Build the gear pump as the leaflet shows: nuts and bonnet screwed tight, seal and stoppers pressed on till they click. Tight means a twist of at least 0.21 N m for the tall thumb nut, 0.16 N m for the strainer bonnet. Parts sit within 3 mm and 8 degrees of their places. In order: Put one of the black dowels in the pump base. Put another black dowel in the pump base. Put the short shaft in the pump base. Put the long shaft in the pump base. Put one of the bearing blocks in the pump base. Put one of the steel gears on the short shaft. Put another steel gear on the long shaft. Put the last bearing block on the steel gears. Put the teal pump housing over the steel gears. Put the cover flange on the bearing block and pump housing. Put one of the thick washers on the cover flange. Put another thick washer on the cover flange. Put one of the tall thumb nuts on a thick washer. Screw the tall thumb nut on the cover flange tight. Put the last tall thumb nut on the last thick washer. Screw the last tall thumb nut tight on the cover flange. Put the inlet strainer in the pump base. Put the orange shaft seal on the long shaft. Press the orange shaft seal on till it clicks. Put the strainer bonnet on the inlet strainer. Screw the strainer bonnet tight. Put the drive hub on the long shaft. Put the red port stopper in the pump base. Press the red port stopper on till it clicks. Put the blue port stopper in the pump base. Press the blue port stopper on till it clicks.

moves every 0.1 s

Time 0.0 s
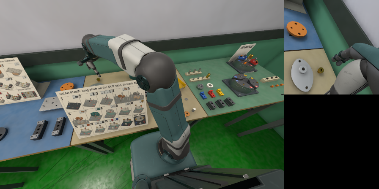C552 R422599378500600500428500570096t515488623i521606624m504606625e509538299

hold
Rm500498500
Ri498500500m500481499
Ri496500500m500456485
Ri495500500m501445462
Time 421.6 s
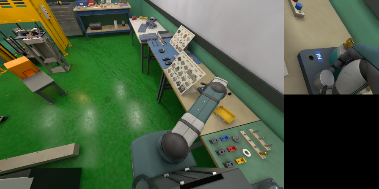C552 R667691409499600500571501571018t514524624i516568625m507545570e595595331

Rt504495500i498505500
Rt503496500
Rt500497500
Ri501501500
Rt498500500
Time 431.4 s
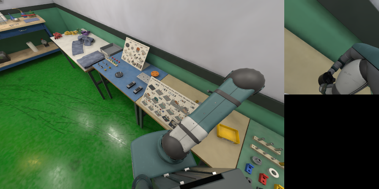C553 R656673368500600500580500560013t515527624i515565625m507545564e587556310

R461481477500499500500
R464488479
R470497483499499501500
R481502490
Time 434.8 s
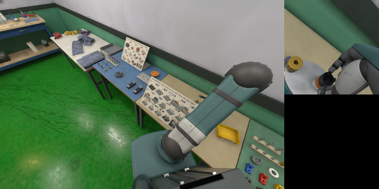C553 R639675358499600500579500562022t515521624i515573626m506544572e580549307

R500493500m500500502
R500481500m500500502
R493475504499498501500
R481477513498495502500
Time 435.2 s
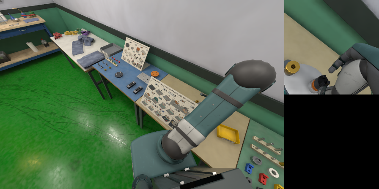C552 R637668359499600500578501562022t515521624i515573626m506544574e576545305

R470485521497492503500
R462494526497490504500
R458500529496490504500
R457504530496489504500
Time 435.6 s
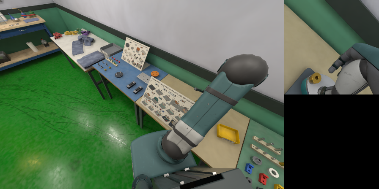C552 R622664369495600494569508572022t515521624i515573626m506544574e569542307

R457507531496489504500
R457508531495489504500
R456510530495489504500
R456511530496489503500
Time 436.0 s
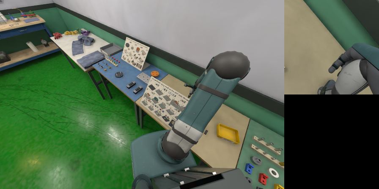C553 R604668381491599486554517582022t515521624i515573626m506544574e564545314

R456513530496489503500
R457514530495489503500
R457516529495490503500
R458518528496490502500
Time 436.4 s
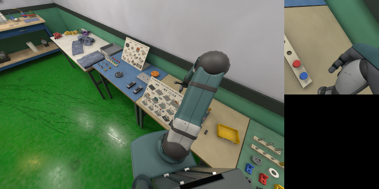C553 R586674393490597477539526588022t515521624i515573626m506544574e560550324

R463520525496491502500
R472521518497494501500
R483516511499497501500
R492507505
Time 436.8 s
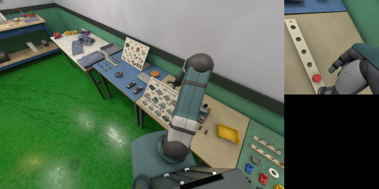C553 R574682401490595471530530590022t515521624i515573626m506544574e556557333

R497502501500500500500
R499500500
hold
R500508500t500502500i500496500
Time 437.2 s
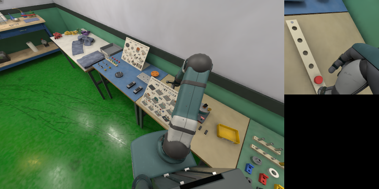C553 R574682401490595471530531590022t515521624i515573626m506544574e556557333

R499524499t501506499i501493499m500500498
R499529500t500502500i500497500m500500501
R500523500t500506499i500494499m500500499
R500512500t500499500i500502500m500500501
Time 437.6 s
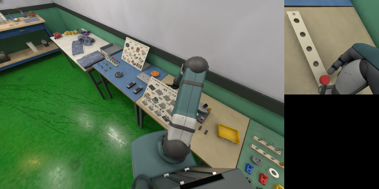C553 R573693401490595471530531590016t515525624i515568625m506543574e557563338

R500505499i500502500
Rt500498501
Ri499504501
Ri499505501
Rt500506500i499498501
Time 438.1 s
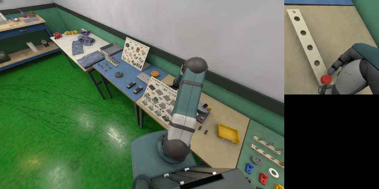C552 R574694401490595471530530591016t515524625i516567625m506543574e558564339

R500501500
Rt500506500i500496500
R500501499t500505500i501495500
Rt500504500i501495500
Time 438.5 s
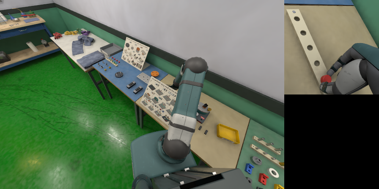C552 R573694401490595471530530591007t515531625i516563626m506543574e558564339

Rt500501500i500499500
Rt500505498i500495498m500500499
Rt500506498m500500497
Rt500508498i501493498
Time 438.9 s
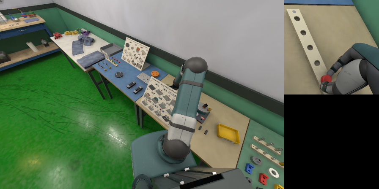C553 R573694401490595471530530590006t515532624i515562625m506544572e558564339

Rm500500497
Rm500500497
hold
Rm500500498
hold
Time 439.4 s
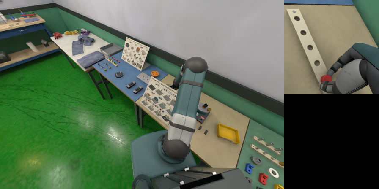C552 R573694401490595471530531590005t515532624i516562625m506544568e558564339

hold
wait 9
R501495501
R501490503
R501488504
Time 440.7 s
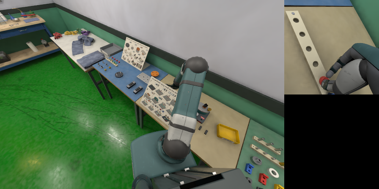C552 R574692402490595471530530590000t515537623i516556624m506544568e557563338

R501488504t500503499i500497499
R501487504t500503499i500497499m500500499
R501490503t499499502i499502502m500500506
hold
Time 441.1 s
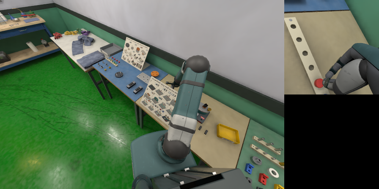C552 R574687403490595471530530590000t515540623i516555624m507544569e557561336

R500499501t500500502i500501502
Rt500504500i500496500
R500500499501500500500t500491500i499508500
R499499496503500499500t500484500i499514500
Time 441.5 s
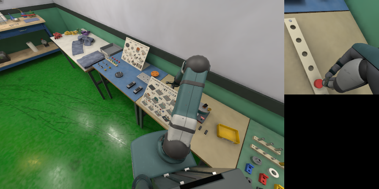C553 R574686403490595472530530591000t515539624i516556626m506544574e557561336

R498499494506500498500t500485500
R497501493506500498500
R497502494505499498500
hold
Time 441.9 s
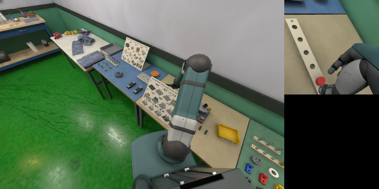C552 R573687401493598480530522593017t515524624i515569626m507544574e556558334

hold
R500500500
hold
R500503500
R501510500
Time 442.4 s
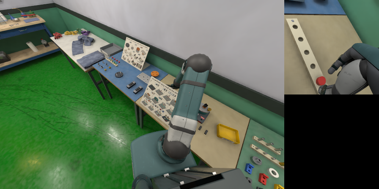C552 R573687401493598480530521593017t515524624i515570626m507544574e556558334

R501515500
R501517500
R500514499
R500508499
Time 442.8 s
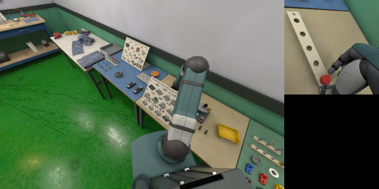C553 R573694401493598480530521593017t515524624i515570626m507544574e557562337

hold
hold
Rt500504500i500496500
Rt500506500i500494500
Rt500506500i500494500
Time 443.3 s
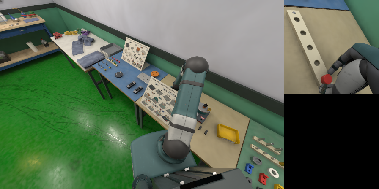C553 R574694401494598480530521593013t515527625i515567626m507544574e557563338

Rt500505500i500493500
Rt500504500i500498499
Rt500505500
Rt500503499i501492498
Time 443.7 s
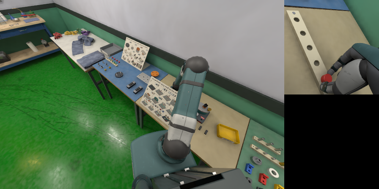C553 R574694401494598480530521593008t515531625i515566626m507544574e557563338

Rt501507497i502487497m500500497
Rt501512496i503482495
Rm500500497
Rt501510497m500500497
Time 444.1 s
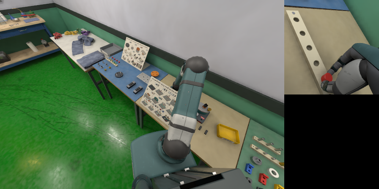C553 R574694401494598480530521593005t515534624i515564626m507544571e557563338

Rm500500497
Rm500500497
Rm500500497
R499497500
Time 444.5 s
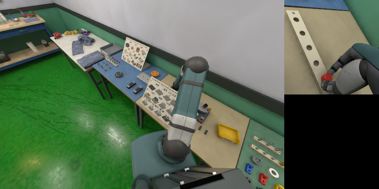C553 R574694401494598480530521593005t515534623i515564626m507544568e557563338

R500492501m500500497
R500488502
R500487502t501508498i502488497m500500497
R501488503t500504499i501492498
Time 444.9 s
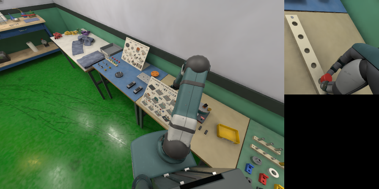C552 R574690402494598480530521593005t516532624i516562626m507544565e557560336

R501487503i501493498m500501499
R505484498500502500500
R511480490501503500500m500500501
R521477481502506500500
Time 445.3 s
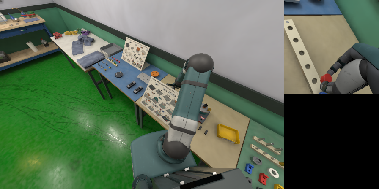C553 R576683400493598481532520592007t515531624i516562626m507545564e557556331

R530478472502508499500
R535481467502509499500t500507498
R537484465501510499500t501508498i501492498
R538487464501511499500t501509498i501491498m500500499
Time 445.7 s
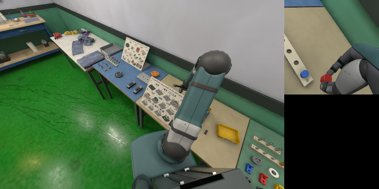C552 R590674387492599485545517588006t515531624i516562626m507544564e561547320

R538490463502511499500t501510497i501489497
R538491462502512499500t501511497i502488496m500501499
R539492461502512499500t501513496i502486495
R539495460502512498500
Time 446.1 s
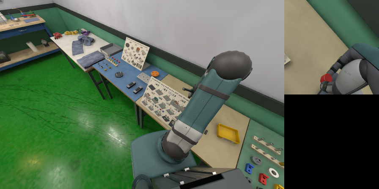C552 R606670372491599490560513579006t516532624i515562626m507545563e565543311

R539497460501512498500i502487496
R538499460501512498500t501512496
R537503458501513498500
R535507458502512498500
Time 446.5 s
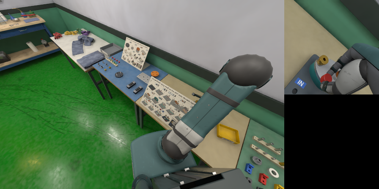C552 R621670355492600494574509566006t516532624i515562626m507545563e570541303

R532512457501512497500
R526521459501511497500
R518531462501509498500
R507534473501506498500
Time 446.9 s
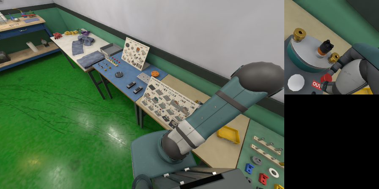C552 R632679338495600498584506553006t516532624i515562626m507545563e580545300

R496532485
R494521493m500500499
R498508497t500508498i501491498
R500501498t500505499i501494499m499500500
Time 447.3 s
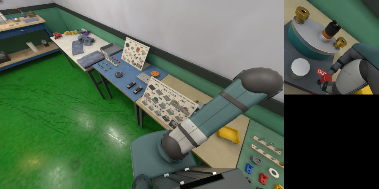C553 R630688334496600498586504551006t516532624i515562626m507545563e586551302

Rm500499502
R500500500i501493498
R501504501500501501500
R502509501500502502500
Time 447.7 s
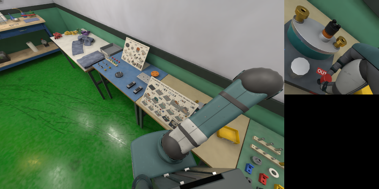C552 R631688334495600498586505551007t516531624i515562626m507544564e586551303

R502513500500502502500
R501514500
R500510500
R499504500t500507498
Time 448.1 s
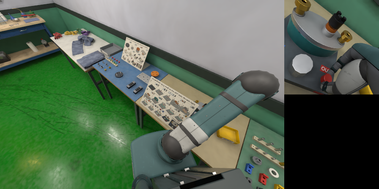C553 R631694334494600498587506549007t516531624i515562626m507544564e589555305

Rt500506498i501494498
hold
Ri501493498m499500501
Rt501511497i502487496
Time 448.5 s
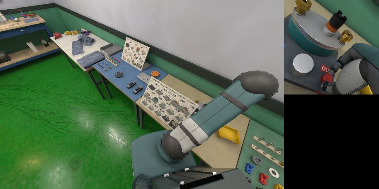C553 R631694334494600498587506550006t515532624i515562626m506544565e590555305

Rt501517495i503482494
R500503500i503481494m500501499
R500506500m500501498
R499509500t502519493i504480492
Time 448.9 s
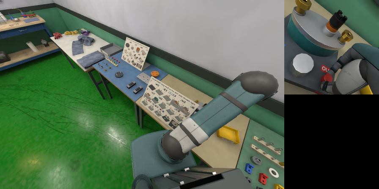C552 R631694335494600499587505550006t515532624i515561625m506545564e590556305

R499512500t502524491i504477490
R499513500t503527489i505473487
R498513499t503531487i506471486
R498508499t504535484i507468483
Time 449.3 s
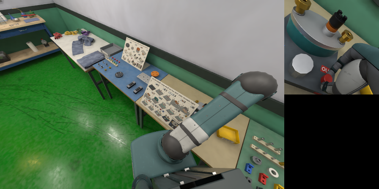C552 R632695335495600499587505549006t515531624i516559624m506545563e591556306

R497501499t504537483i507466482
R498499499
R499499499i507465481
Rt504535483
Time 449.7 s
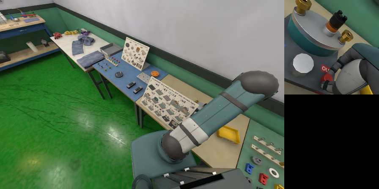C553 R631694334494600499587506550005t515533624i516561625m506545563e590555305

hold
Rt504531486i506467483
Rt501515495i502484494
Rt500499500i500501500
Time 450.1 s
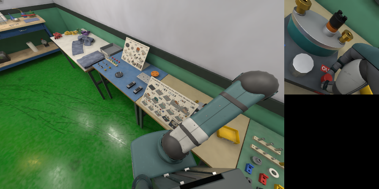C553 R631694334494600499587506550006t515532624i515561625m506545563e590555305

Rt500497500i500502500
Rt500496500i500504500
hold
hold
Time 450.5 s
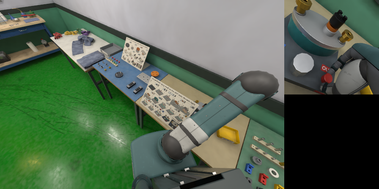C553 R631694334494600498587506550011t515529624i515566625m506545563e590555305

R500495501m500500502
R500487501t500499500m500499506
R500488500m500499504
R500495500m500498505
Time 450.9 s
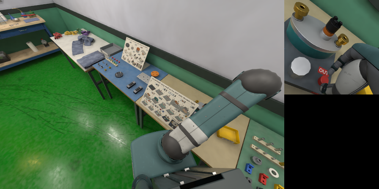C552 R631690335494600499587506550012t515528624i515566626m506544568e588552304

Rm500499504
Rm500499504
Rt500501501i500497500m500501505
Rt500503501i500495500
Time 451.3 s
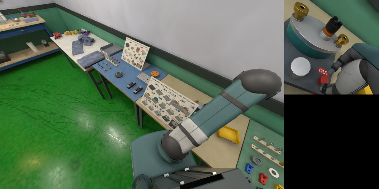C552 R631690335494600498587506550011t515528624i515565626m506543573e587552303

Rt500504500i500495500m500501502
Rt500505500i500494500
Rt500505500i500494500
Rt500504500i501494500
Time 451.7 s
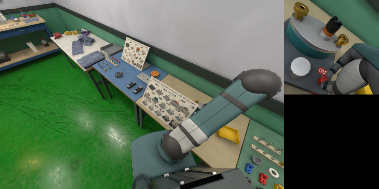C552 R631690335494600498587506550002t515534625i516558626m506544574e587552303

Rt500505500i501494500
Rt500505500i501494500
Rt500505500
Rt500505500i500498500
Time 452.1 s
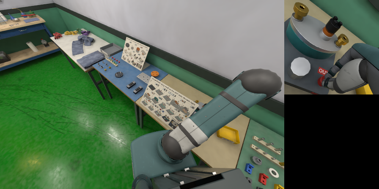C552 R631690335494600499587506550000t515539625i517553626m506544574e587552303

Rt500501499i500497499
R500503500t500506498i501492498m500500499
R500507500t501508497i502491497m500500497
R499511500t501506499i501496499
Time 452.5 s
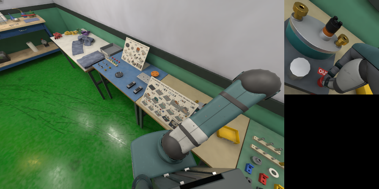C552 R632691335494600499587505550000t515539625i517549625m506544572e588553304

R498514499m500500497
R498515498t501508498i501494498m500500497
Rt501510497i501494498m500500497
R497512498t501511496i501494497m500500497
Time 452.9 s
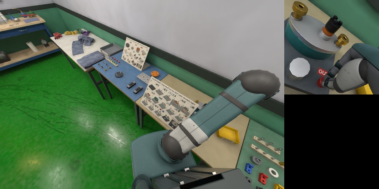C552 R632691336495600500587505549000t515538625i518548625m506544569e589554305

R497508498t501512496i501493497m500500497
R497503498t501513496i501491497m500500497
R497499498499500501500m500500497
R498498499t501509498i501494498m500501498
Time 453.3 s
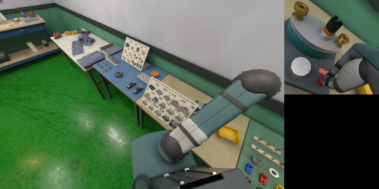C553 R631690335494600499587506549000t514539625i517548625m506544565e588553303

Rt501504499i500501500m500500502
Rt501504499m500500505
Ri500501500m500499506
Rm500500506
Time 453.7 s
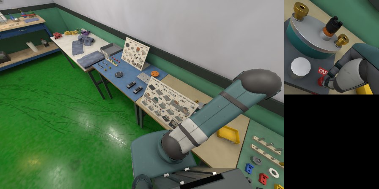C553 R631690335494600499587506549000t514539625i517549625m506543570e587552303

Rm500500504
Rm500500503
hold
hold
Rt501503499i500502500
hold
hold
hold
Ri500501500
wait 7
Ri499502500
hold
Ri500502500
Rt500503499
hold
hold
hold
Rt501504499
hold
hold
hold
hold
hold
Rt500503499
hold
hold
hold
hold
Rt501504499m500500499
hold
hold
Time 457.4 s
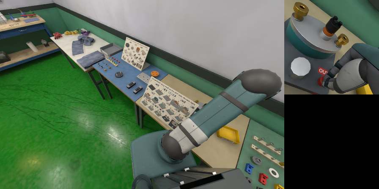C552 R631690335494600499587506549000t514538625i518549625m506543573e587553303

R500494500
R500486501t500501499i499505501
R501472504500499500500t500492500i499513502m500500501
R502461510t500485499i498523502
